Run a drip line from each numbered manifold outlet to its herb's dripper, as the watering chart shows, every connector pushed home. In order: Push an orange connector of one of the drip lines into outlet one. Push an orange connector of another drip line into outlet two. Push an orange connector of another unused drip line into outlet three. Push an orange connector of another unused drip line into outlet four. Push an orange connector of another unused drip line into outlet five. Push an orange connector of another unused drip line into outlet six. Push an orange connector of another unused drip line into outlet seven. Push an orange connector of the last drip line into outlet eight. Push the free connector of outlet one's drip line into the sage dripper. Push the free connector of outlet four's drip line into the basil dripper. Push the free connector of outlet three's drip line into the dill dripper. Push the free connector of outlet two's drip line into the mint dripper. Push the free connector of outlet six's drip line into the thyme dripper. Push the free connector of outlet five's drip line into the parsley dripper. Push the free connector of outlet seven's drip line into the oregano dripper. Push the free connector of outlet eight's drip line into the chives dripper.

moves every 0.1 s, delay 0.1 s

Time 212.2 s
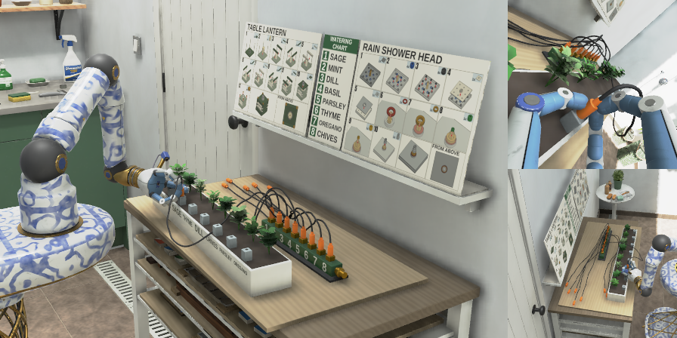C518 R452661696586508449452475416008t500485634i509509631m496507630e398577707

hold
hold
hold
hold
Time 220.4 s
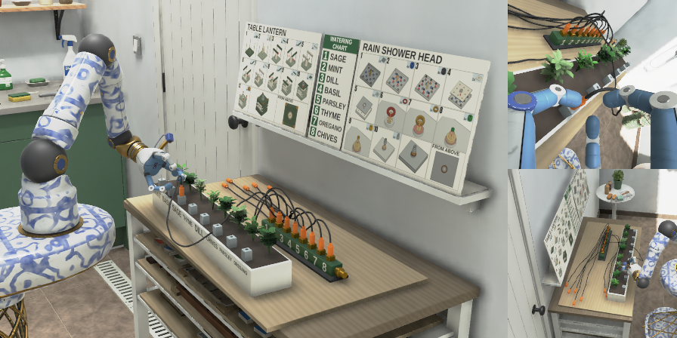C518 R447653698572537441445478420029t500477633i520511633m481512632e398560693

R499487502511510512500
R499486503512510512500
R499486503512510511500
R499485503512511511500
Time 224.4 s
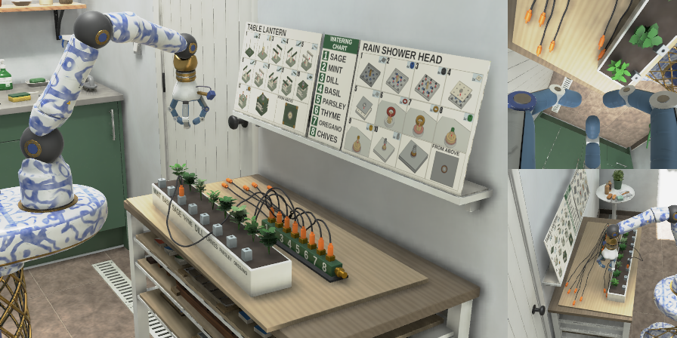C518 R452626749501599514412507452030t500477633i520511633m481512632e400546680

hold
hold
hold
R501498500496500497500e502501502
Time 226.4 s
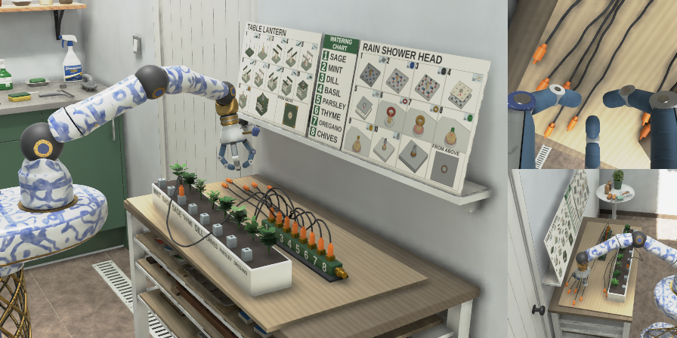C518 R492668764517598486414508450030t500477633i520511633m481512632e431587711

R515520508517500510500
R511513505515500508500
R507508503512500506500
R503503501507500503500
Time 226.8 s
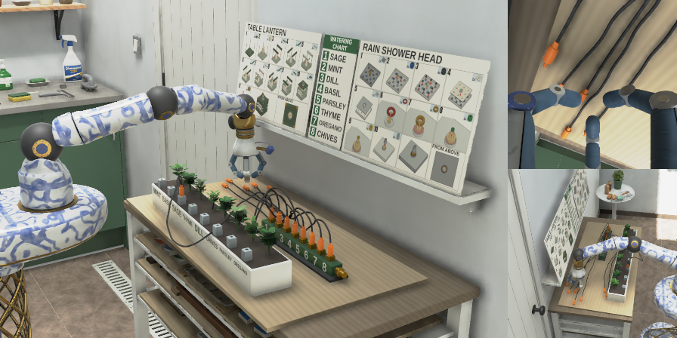C518 R498677768504600508413507452030t500477633i520511633m481512632e437600708

R501501501503500501500
hold
hold
hold
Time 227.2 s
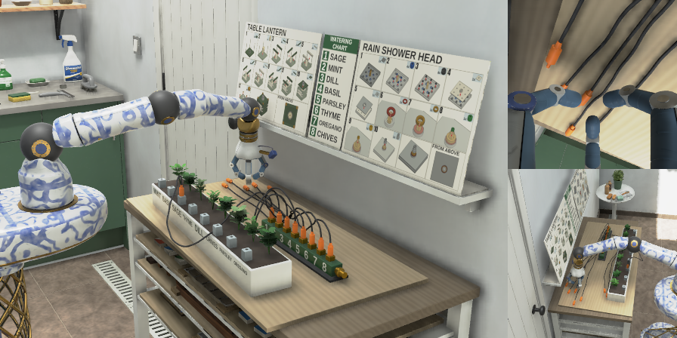C518 R499678768501599514412507452030t500477633i520511633m481512632e438602706

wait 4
R497507505
R495513510501499500500
R495516513
R496516511
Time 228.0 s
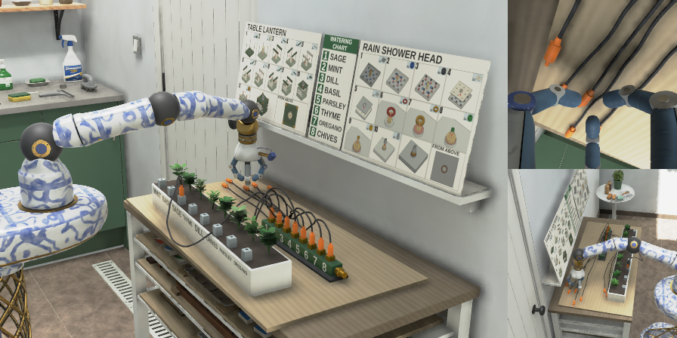C518 R498681770501599514413508452030t500477633i520511633m481512632e438604707

R497514507500499500500
R499510503
R499506500
R498503499
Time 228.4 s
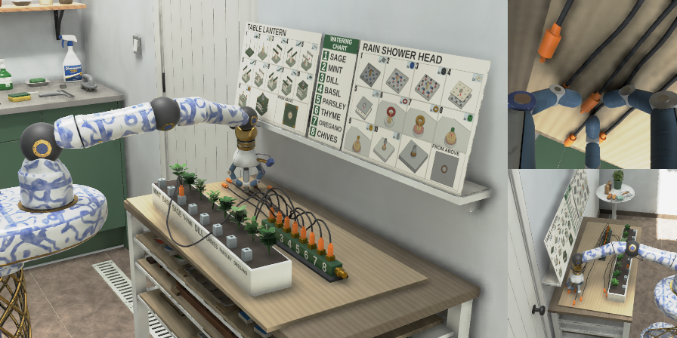C518 R496686774500599515413507451030t500477633i520511633m481512632e438608710

R497501497
R496500497
R498501498
R500502500
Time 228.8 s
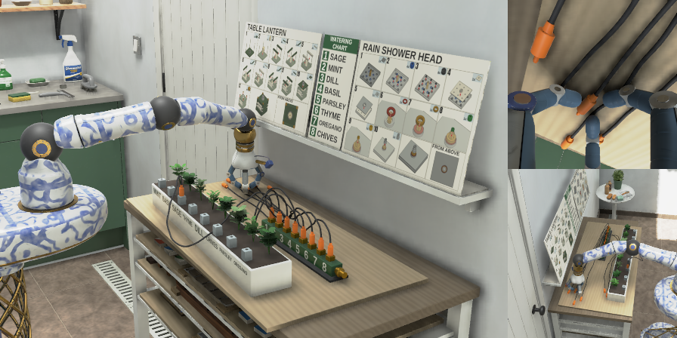C518 R495687773501599515413508451029t500477633i520511632m481512632e438606708

R501502501
hold
hold
Ri501500501
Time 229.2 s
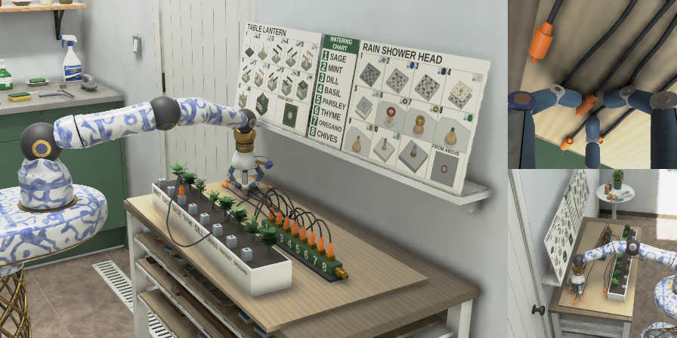C518 R496688773501599515413508451030t500477633i519512632m481512632e438607708

hold
hold
hold
Ri502499501
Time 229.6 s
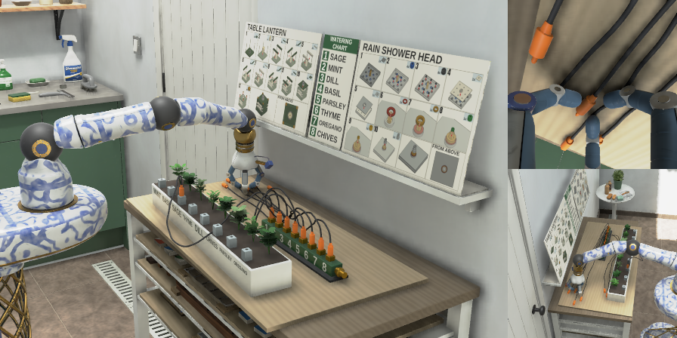C518 R496688773501599514413508451030t500477633i519512632m481512632e438607708

hold
Rt500503500i499498501m502498501
Rt500505500i496497501m504497501
R500500500t500505500i496497500m504497500
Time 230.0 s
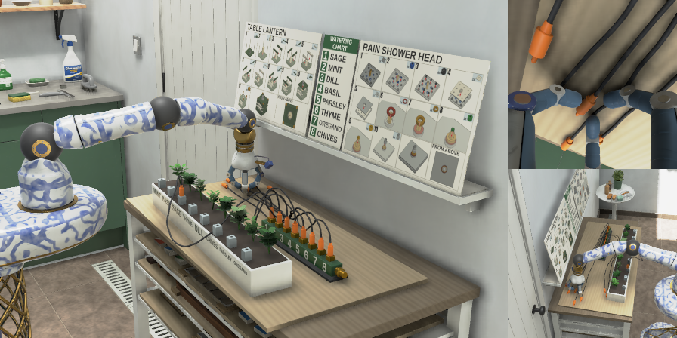C518 R495688773501599514413508451029t500478633i519512632m481511633e438607708

Rt500504500i495497500m505497500
R500501501t500504500i495497500m505497500
Rt500504500i495497500m505497500
R499502501t500499500i495497499m501499499
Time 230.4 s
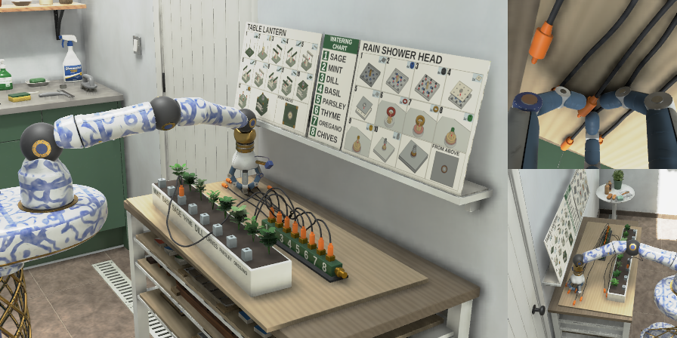C518 R496688773501599514413508451018t500483633i515509633m486508633e438607708

Ri494496499
Rt500501499i498499498m502498498
R500503501t500508496i491495493m510494494
Rt500514491i483490485m517490486
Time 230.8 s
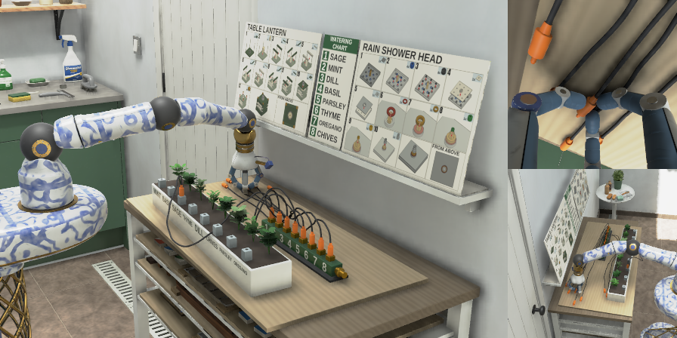C518 R496688773501599514413508451015t500483633i513507634m487507633e438607708

Rt500517488i479488481m520487481
Ri481489484m517486483
R499497501m513486485
R499492501
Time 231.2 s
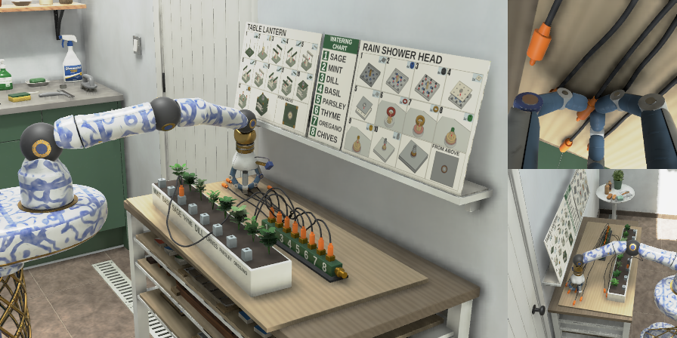C518 R496688772501599514413508451008t500485631i510506631m497509629e438607708

R499485499t500517489
R500481497t500513492i485491488m509488489
R501486497t500512493i487491490m507488491
hold
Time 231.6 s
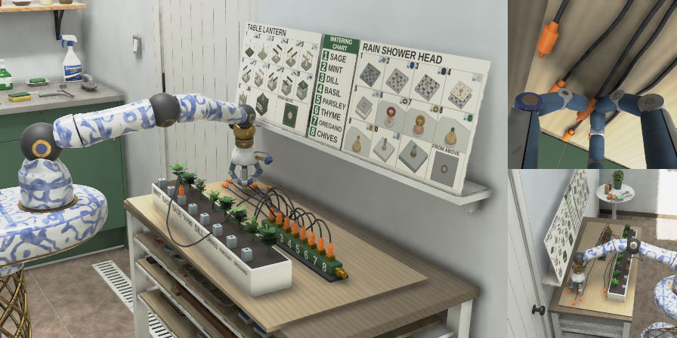C518 R495683772501599515413508451007t500486632i509506631m497509630e438604707

hold
hold
hold
hold
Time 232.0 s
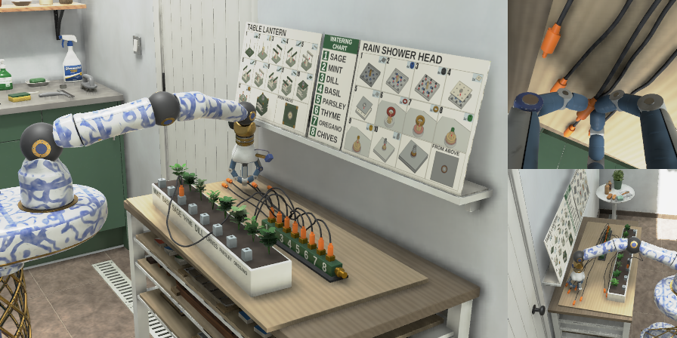C518 R495682772500599515413508451007t500485632i509506632m497509630e438603707

hold
R500498498497499497500
R499495496493498493500
R498491495489497490500
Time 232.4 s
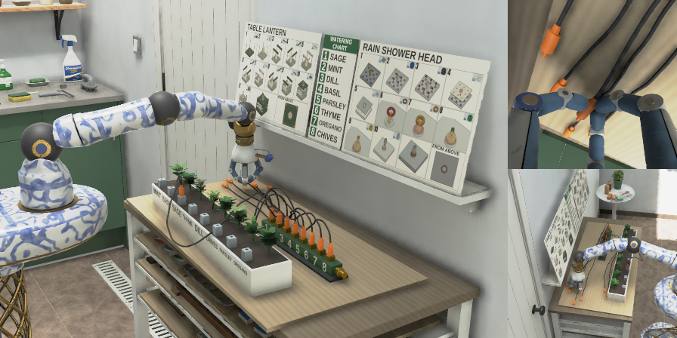C518 R496682772502599513414508450007t500485632i509506632m497509630e438602707

R498489492486496489500
R497487490485495488500t500514491i485490487m510487488
R495484488485495487500t500516490i483489485m512486486
R492482486485496487500t500517488i481488482m514485484
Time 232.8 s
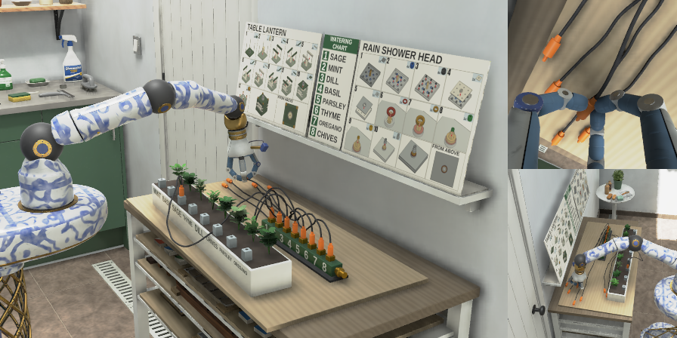C518 R495677768517598496418512444007t500485632i509506632m497509630e434594710

R490480484485496488500
R487479482485496488500
R484477480484496488500
R480475478484496488500
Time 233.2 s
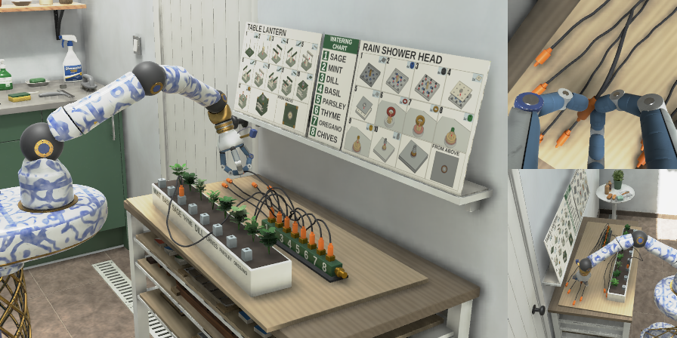C518 R492669761536591478424514436007t500486632i509506632m498509630e427581712

R477474476485496488500
R473473474485496488500
R469472472484496488500
R465471471484496488500
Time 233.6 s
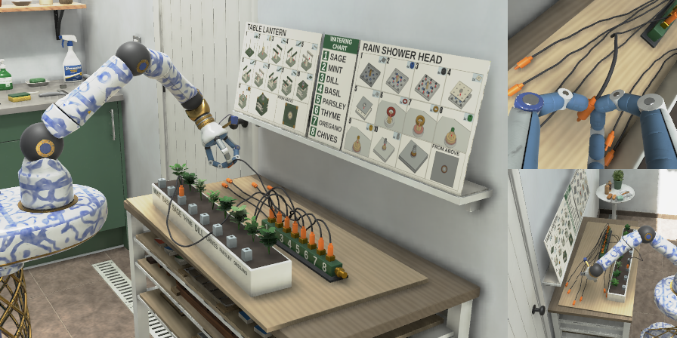C518 R483658751553576463431513429007t500486632i509506632m498509631e417567713

R463472469485496488500
R461474468485496488500
R460477468485497488500
R458481468485497488500e478487499
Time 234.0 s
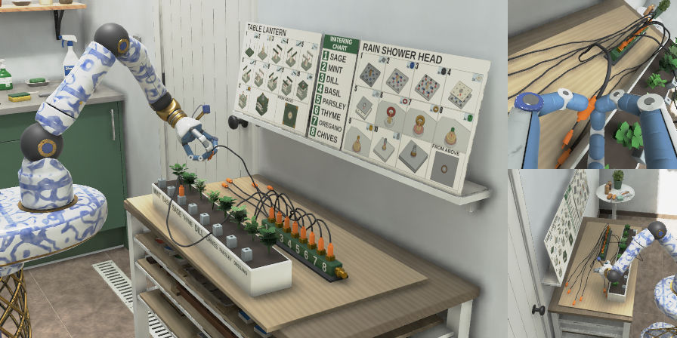C518 R468646738568556453439509422007t500486632i509506632m498509631e403555711

R458485468484497488500
R460492469484497488500
R464501470484497488500
R471514473484497488500
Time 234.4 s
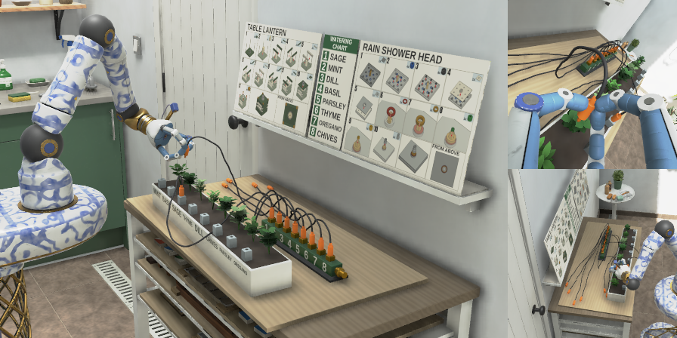C518 R451639724579532448445502417007t500486632i509506632m498509631e395551712

R479525478485497488500
R489530485488497490500
R496530491491498493500e510543542
R499519495494500496500t500516490i482489484m511486486e501527528
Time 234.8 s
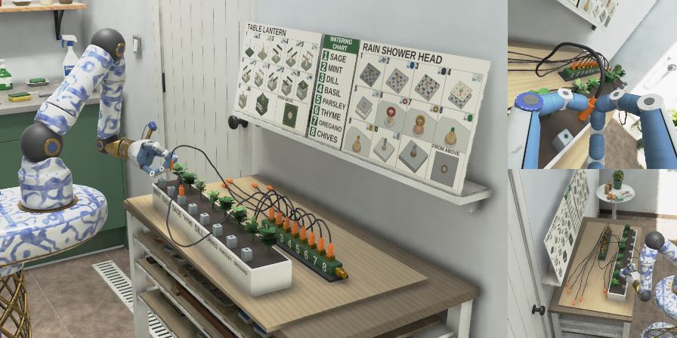C518 R442647715586508449449494414007t500486632i509506632m498509631e400564727

Rt500513492i485491487m509487489
Ri486491488m508488489
hold
hold
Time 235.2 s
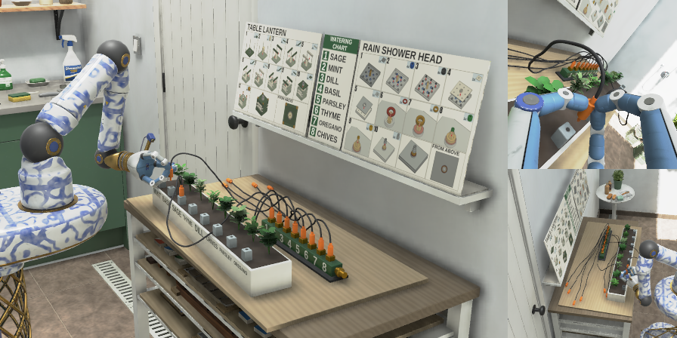C518 R442652714586502449449492414007t500486632i509506632m498509631e400570735

hold
hold
R499508502503500499500
R499515503505500498500
R500514502504500498500
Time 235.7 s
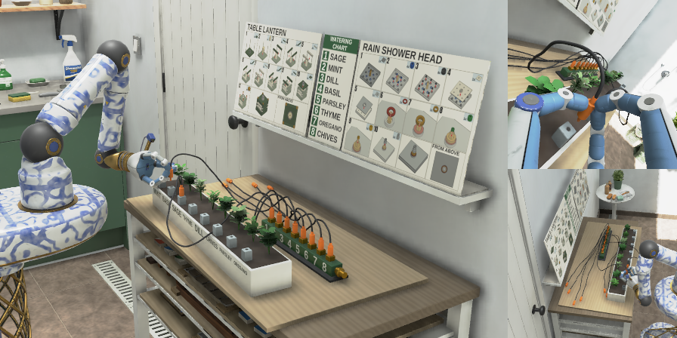C518 R442653714586503449449493414007t500486632i509506632m498509631e401571735

R502509499
R502505497
R502504497
R500506498
